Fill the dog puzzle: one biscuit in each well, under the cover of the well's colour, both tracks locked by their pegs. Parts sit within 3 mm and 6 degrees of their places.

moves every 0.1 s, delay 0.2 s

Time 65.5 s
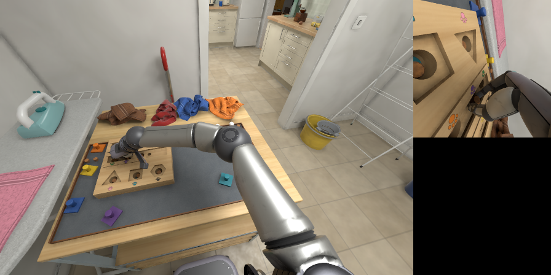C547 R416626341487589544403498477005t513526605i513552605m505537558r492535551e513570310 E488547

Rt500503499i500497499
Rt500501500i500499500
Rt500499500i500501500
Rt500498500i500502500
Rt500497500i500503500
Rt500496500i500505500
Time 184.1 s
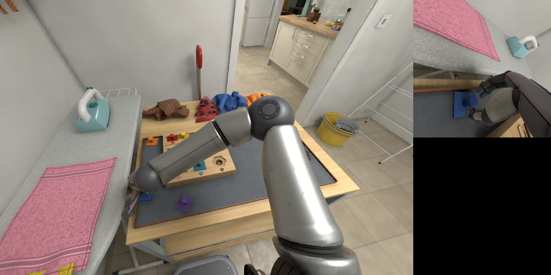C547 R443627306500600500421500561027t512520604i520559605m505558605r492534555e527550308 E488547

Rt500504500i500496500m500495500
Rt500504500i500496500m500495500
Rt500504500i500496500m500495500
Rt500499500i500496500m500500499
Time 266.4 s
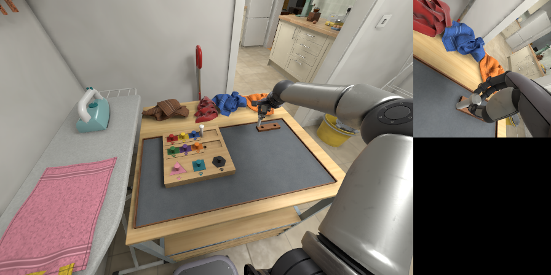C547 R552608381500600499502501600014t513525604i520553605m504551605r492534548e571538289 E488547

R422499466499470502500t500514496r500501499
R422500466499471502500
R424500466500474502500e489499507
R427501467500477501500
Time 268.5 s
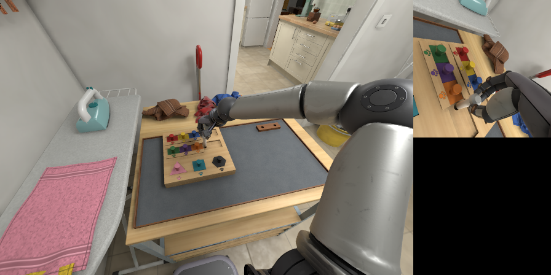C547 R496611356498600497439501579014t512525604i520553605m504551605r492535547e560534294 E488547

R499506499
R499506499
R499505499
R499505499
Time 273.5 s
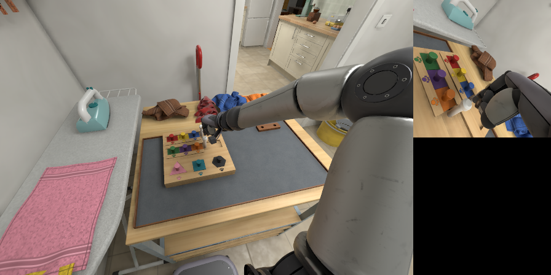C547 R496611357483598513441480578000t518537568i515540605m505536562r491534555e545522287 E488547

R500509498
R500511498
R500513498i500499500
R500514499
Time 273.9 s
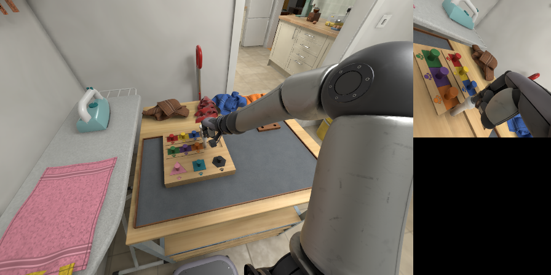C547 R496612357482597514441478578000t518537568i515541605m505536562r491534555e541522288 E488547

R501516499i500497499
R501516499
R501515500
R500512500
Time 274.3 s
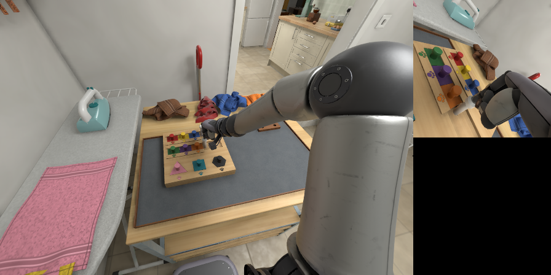C547 R496615357482597514441478578000t518537568i514541605m505536562r491534555e538522289 E488547

hold
hold
R501510499
R501502499
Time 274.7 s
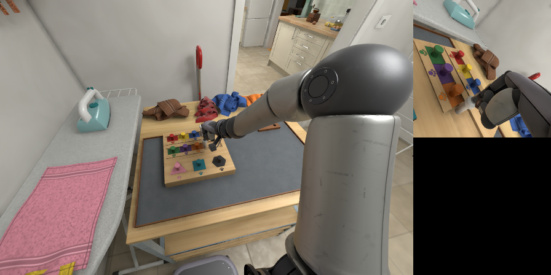C547 R496616357482597515441477577000t518537568i514540605m505536562r491534555e537523290 E488547

R500493500
R498488507
R495483514499500499500
R493482518e564531515
R495481523i500501500e570544519
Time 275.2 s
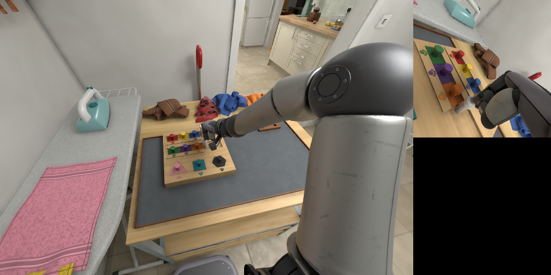C547 R496613357483598513441479578000t518537568i515539604m505536562r491534555e543523289 E488547

R496485533
R496490540
R493498535
R493502525i500501500
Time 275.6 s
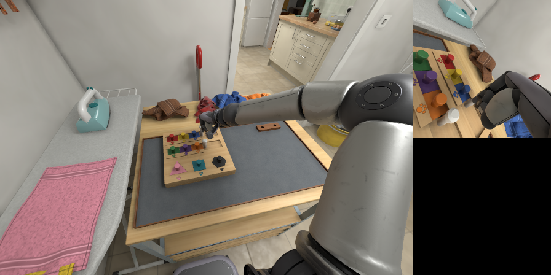C547 R493608366483598513441480578000t518537568i515539604m505536562r491534555e561538296 E488547

R496503512
Ri500501500
R499500500i500501500
hold
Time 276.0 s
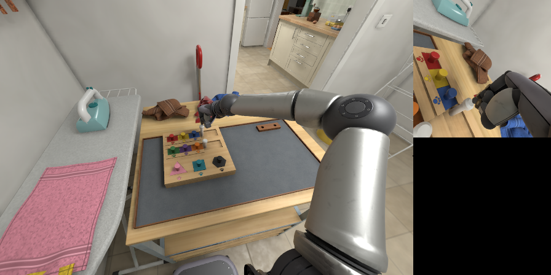C547 R492609374484598512441480578000t518537568i515538604m505536562r491534555e561544300 E488547

Ri500501500
hold
R499500500
R500503500500501499500i500501500
R500505501
R500506500
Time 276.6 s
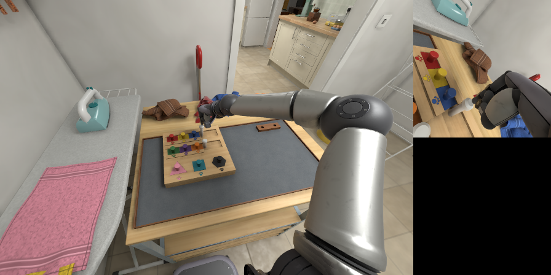C547 R492609374483598513441480578000t518537568i515538604m505536562r491534555e560544300 E488547

R499505499
R499503498
R498503497
R498505497
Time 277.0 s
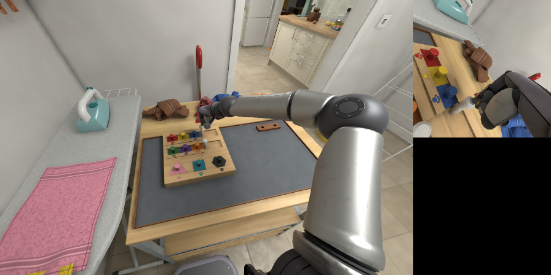C547 R492611375484598513441480579000t518537568i515538604m505536562r491534555e559544300 E488547

R498508497
R499511498
R500513499i499501501
R500515500i499502501
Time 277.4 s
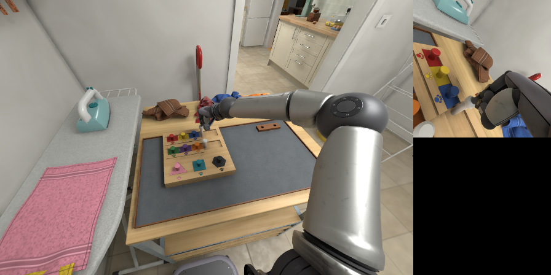C547 R492612374484598513441480578000t518537568i515537604m505536562r491534555e558543301 E488547

R500516500i499503501
R500517500i499505501
R500515500i499504501
Ri499503501
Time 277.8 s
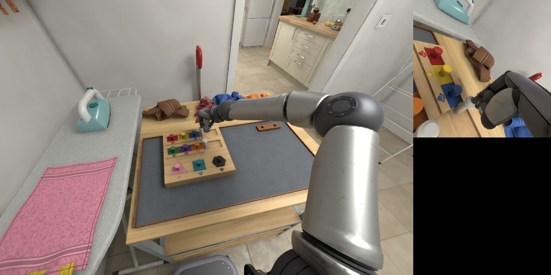C547 R492615375483598513441479578000t518537568i514540605m505536562r491534555e557543302 E488547

R501511500
R501511500
hold
hold
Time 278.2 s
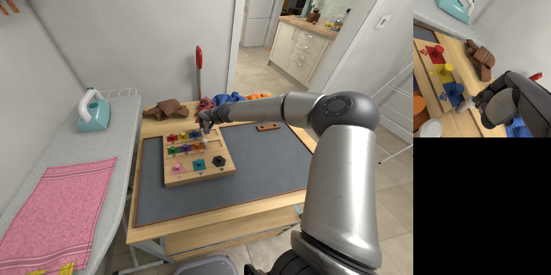C547 R492616375483598514441479578000t518537568i514541605m505536562r491534555e556543302 E488547

R501501501
R501489501i499502500
R503466500498502498500i499501500
R507443496498503498500e519487484
R521432486497506497500i500497499e527481474
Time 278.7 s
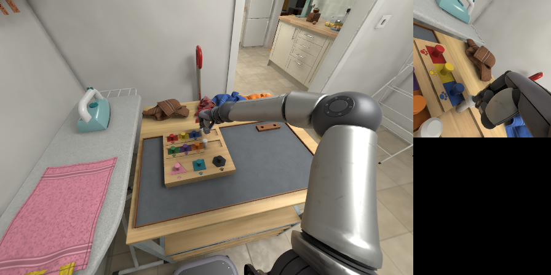C547 R492614374484598513441480578000t518537568i514542605m505536562r491534555e558543300 E488547

R537437477495508495500
R555455469494510494500
R566473464493511494500
R572488461493512493500i500499500
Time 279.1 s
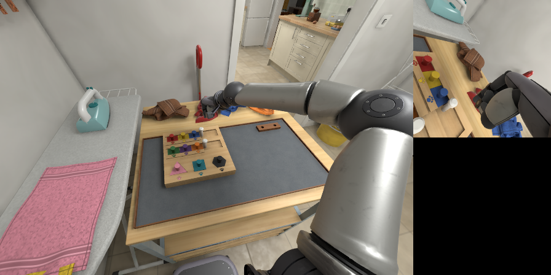C547 R503592369490599509447487584000t518537568i514540604m505536562r491534555e568536290 E488547

R572496461493511494500e549511455
R565499464494509494500i500501500e550528462
R555501469495507496500e548543471
R541501477497505497500e537545481
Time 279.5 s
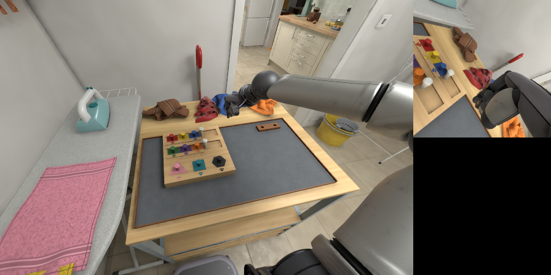C547 R524589358496600504457495590000t518537568i515540604m505536562r491534555e584538276 E488547

R529501484498503498500e526540488
R516500491
Ri500501501
R501500499
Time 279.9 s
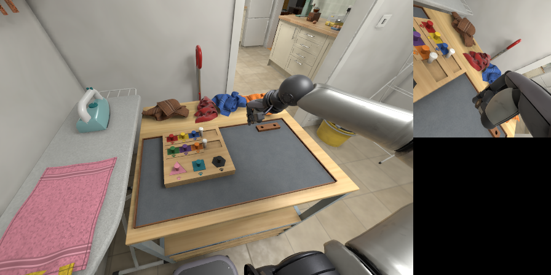C547 R538589350499600501462499592000t518537568i515539604m505536562r491534555e594552270 E488547

hold
hold
hold
Ri500501500
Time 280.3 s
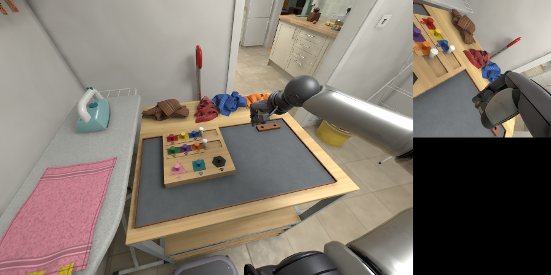C547 R539590350500600500462500592000t518537568i515540604m505536562r491534555e595552270 E488547

Rt499500506i499508502m500500503r500499501
Rt498493524i499524504m499501517r500498512
Rt496472535i501539502m498519535r499506532
Rt496457529i502538499m498547538r498537545
Rt497461514i504527496m499546525r498552535
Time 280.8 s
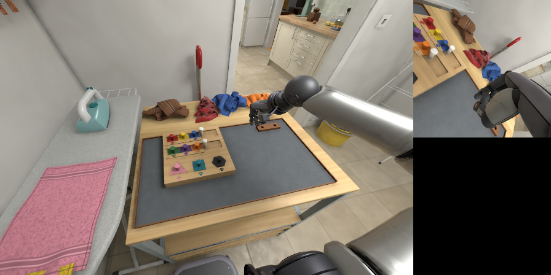C547 R539590350500600500462500592007t516531590i514562608m504538581r492532569e595552270 E488547

Rt498475501m500535508r499545515
Rt499489498m500516500
Rr500512498
hold
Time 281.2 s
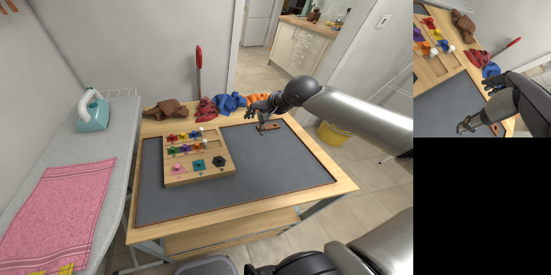C547 R539590350500600500462500592081t513491604i518589604m503588606r489584604e595552270 E488547

Rm500501500r500503499
Ri501500500m501501500r500483500
Ri502500500r501458489
Rm502500500r502448465
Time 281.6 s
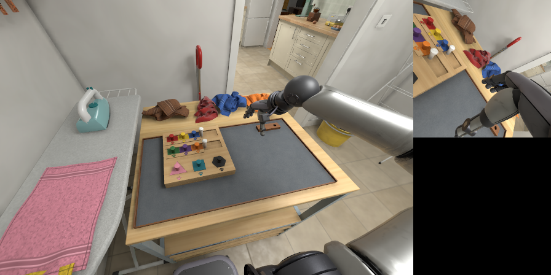C547 R539590350500600500462500592081t513490603i518589604m503590605r489585603e595552270 E488547

Rr502465457
Rr502486468
hold
Rr500499494
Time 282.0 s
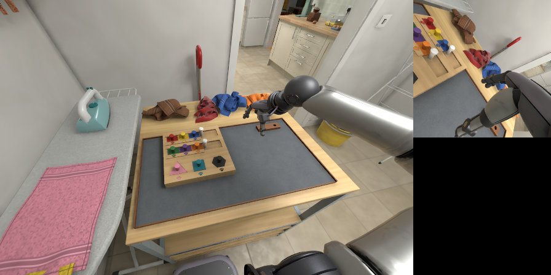C547 R539590350500600500462500592081t513490603i520589604m505590605r491534562e595552270 E488547

Rr500500496
hold
R496499501t500511501i500491501m500493500
R488499505t500516501i500485501m500488500e493494509
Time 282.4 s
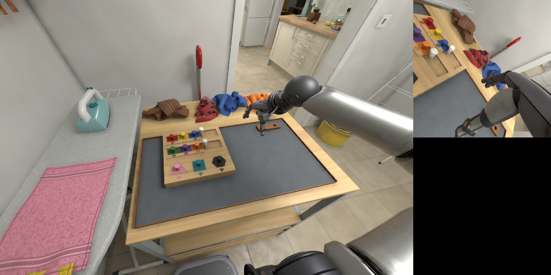C547 R539590350500600500462500592081t513490603i520589604m505589605r492533556e595552270 E488547

R476499512500498499500t500515501m500489500e485486518
R458499521500495499500t500512500i500489500m500489500e471475530
R443499530500493500500t500506500i500489500m500488500
R432500535500491500500t500506500i500495500m500488500
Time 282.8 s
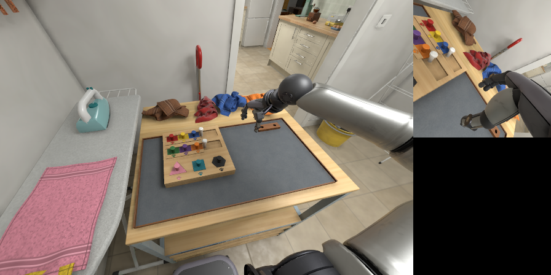C547 R533589353501600500460500592056t513506605i520573605m505577606r492533556e590548275 E488547

R426502537500489501500t500505500i500495500m500495500
R425507538501488501500t500501500i500499500
R428517536501487501500t501511498i500493499m500495498r500501498
R437534531501488500500t500499500i500499500m500499500r500500499
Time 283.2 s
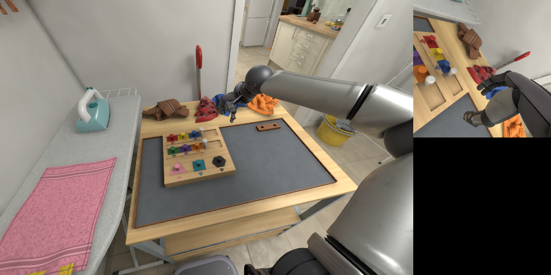C547 R510590365501600499450501587042t513512605i520566606m505567606r492533556e572539290 E488547

R451547524501489500500t500511499i500494500m500493499r500500499
R468554516501492500500t499497501i500502501m500500501r500500501
R483550509501494501500i500502500
R493539503
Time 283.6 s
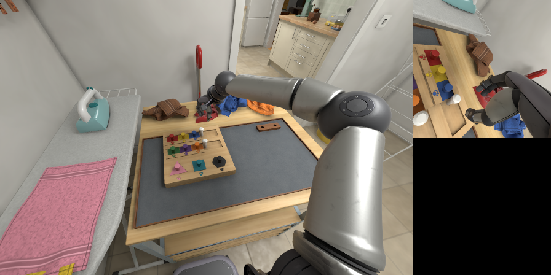C547 R493603374501600499439501579031t513519604i520562606m505562605r492534555e557544302 E488547

R497525500t500498500m500501500
R499512499501499500500
hold
hold
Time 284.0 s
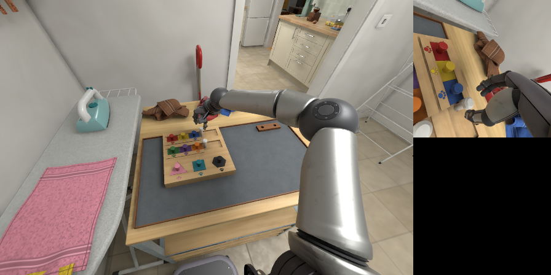C547 R491614375500600500437500578038t512514605i520565605m505564605r492534556e554549305 E488547

hold
R500504498t500503500i500497500m500497500
R500509497499500500500t500506500i500495500m500495500
R500513497i500495500m500495500e502508503
R499511498t500505500i500495500m500495500
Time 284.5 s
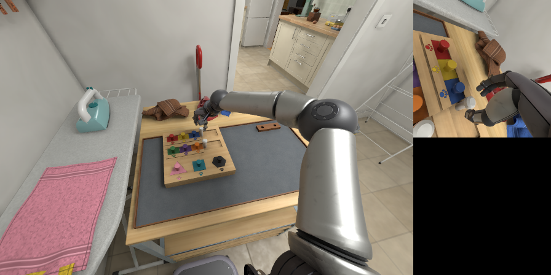C547 R491616375500600500437500577033t512517605i520562605m505562605r492534556e554549305 E488547

R499507499t500505500i500495500m500495500
R499503499t500505500i500495500m500495500
Rt500505500i500495500m500495500
Rt500500499i500495500m500495500
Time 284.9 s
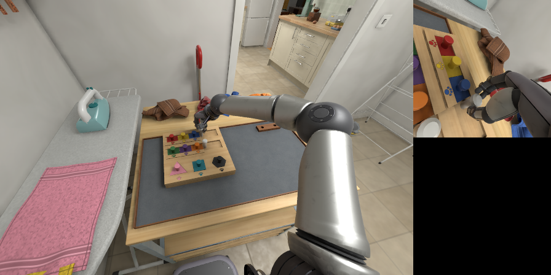C547 R491619375500600499437500577020t512523605i520556605m505555605r492534556e555551306 E488547

Rt500499500i500495500m500495500
Rt500503499i500499499m500499499
Rt501508499i500498499m500499499r500500499
Rt501513497i499497499m500497498r500500497
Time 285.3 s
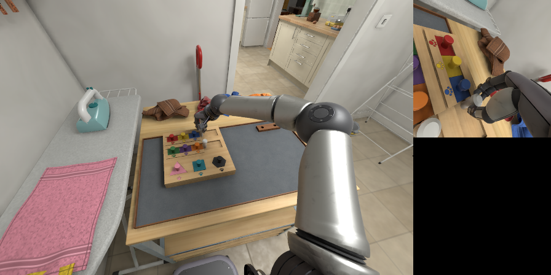C547 R491619375500600499437500577018t512522605i520553606m505552606r492534556e555551306 E488547

Rt501514496i499495498m500495498
Rt501512497i499494498
R499499499r500500498
R500498498r500500498
Rr500500498
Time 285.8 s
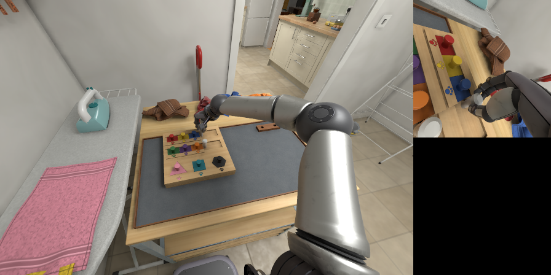C547 R491619374500600499437500577015t513525604i520553605m505552605r492534552e555551306 E488547

R501498497
R501498497r500500498
hold
hold
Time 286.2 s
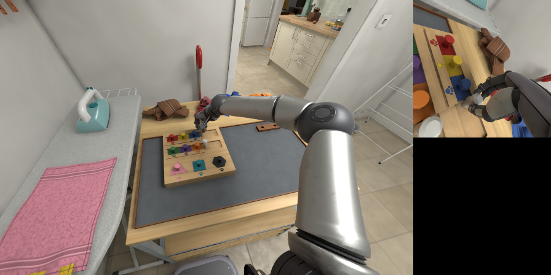C547 R491619374500600499437500577015t513525604i520553605m505552605r492534550e555551305 E488547

Rr500501498
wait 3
Rr499501499
R500498498
hold
hold
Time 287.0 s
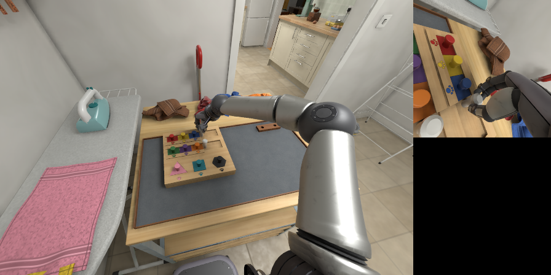C547 R492619374500600499437500577015t513525605i520553605m505552605r491536547e556551305 E488547

hold
Rt500506498i499497499m500497499
Rt500500499i500499500m500499500
Rt500498500i500501500m500502500
Rt500497500i500503500m500503500
Rt500497500i500504500m500504500
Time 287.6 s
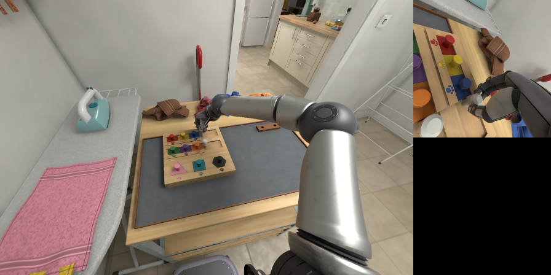C547 R492619374500600499437500577018t512523604i520555605m505554605r491536547e556551305 E488547

Rt500493500i500508500m500508500r500499502
Rt500486500i500515500m500515500r501498505
Rt500479500i500522500m500522500r501498505
Rt500477500i500521500m500523500r500499505
Ri500513500r500500504
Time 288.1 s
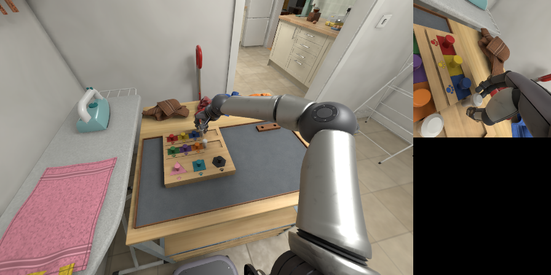C547 R492619374500600499437500577040t512513605i520566606m505566606r491534550e556551305 E488547

Ri500507499r500500503
hold
Rr500500501
R499500498
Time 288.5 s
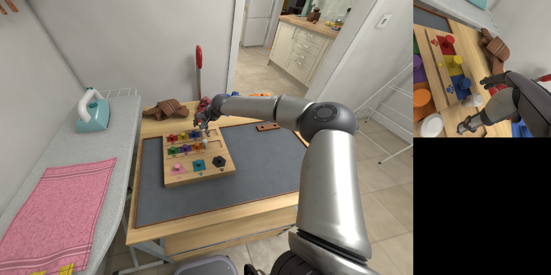C547 R492619374500600499437500577079t512493604i520585605m505585606r492534555e556551305 E488547

Rm500501500
hold
R499493499
R499484499
R501466498501501500500
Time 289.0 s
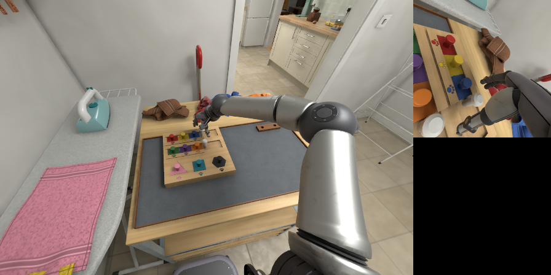C547 R492619373500600499437500577080t512493604i520585605m505586606r492534555e556551305 E488547

R504447496501503500500
R515435491500506500500
R530433483500509500500e528473472
R548445474500511500500e542479464
